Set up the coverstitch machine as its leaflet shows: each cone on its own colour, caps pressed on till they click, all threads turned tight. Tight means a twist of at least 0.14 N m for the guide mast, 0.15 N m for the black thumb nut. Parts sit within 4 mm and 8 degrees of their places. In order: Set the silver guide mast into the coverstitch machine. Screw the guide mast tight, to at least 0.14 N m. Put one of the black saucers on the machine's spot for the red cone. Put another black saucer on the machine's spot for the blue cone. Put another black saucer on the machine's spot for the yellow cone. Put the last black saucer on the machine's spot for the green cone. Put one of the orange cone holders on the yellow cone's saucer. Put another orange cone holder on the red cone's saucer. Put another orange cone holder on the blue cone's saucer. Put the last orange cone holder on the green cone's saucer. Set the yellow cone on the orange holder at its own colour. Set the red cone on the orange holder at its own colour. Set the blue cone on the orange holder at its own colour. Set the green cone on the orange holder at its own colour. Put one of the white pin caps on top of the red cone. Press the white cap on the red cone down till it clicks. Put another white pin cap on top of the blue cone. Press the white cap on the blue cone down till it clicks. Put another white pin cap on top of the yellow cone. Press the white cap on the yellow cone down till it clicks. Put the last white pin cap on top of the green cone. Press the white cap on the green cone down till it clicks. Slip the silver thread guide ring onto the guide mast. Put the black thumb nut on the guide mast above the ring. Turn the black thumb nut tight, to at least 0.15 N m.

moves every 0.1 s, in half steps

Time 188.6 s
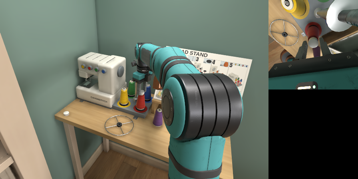C530 R516621449501600499566500575038

R500494497
R500476497
R502460496
R502462496
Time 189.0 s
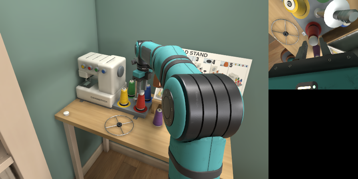C530 R516618449501600499566500575038

R502476496
R502492499
hold
R502498499501500502462
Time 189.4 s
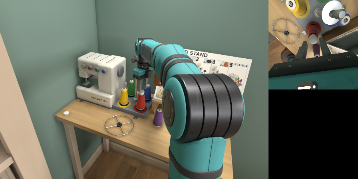C530 R516616449501600499566500575038

hold
hold
hold
R500498497
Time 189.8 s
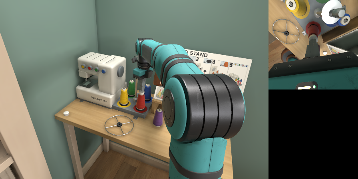C530 R516616449500600499566500575000

R500508497
R500518497
R500526497
R500526497
